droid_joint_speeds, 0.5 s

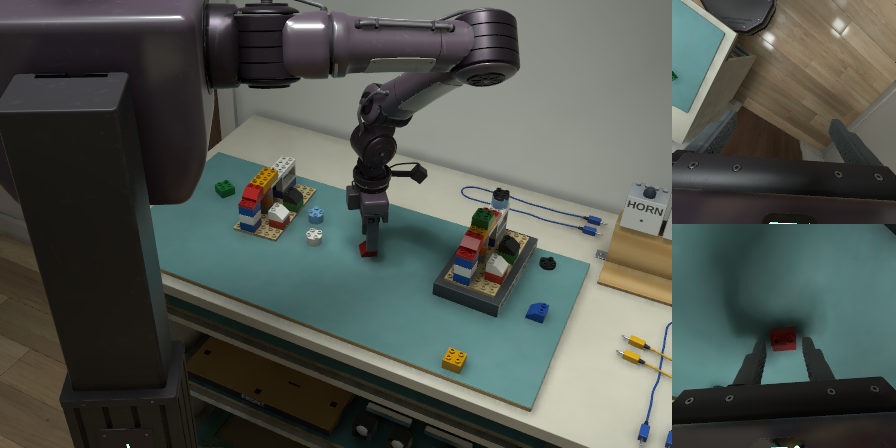R joints 68 88 -113 114 -47 -18 15, 274 -395 50, 0 0 -100, -100 -7 0, 42. L joints -12 138 20 106 -75 45 126, 432 352 456, 0 0 -100, 0 100 0, 110. Torso joints 838. Base. Camera -922 -262 991, 80 -5 -60, -5 -100 1

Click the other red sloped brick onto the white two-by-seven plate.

[-0.06, -0.08, -0.03, -0.08, 0.10, 0.00, -0.01, 0.98, 0.00, 0.00, 0.00, 0.00, 0.00, 0.00, 0.00, 0.00, 0.000, 0.000, 0.000, 0.000]
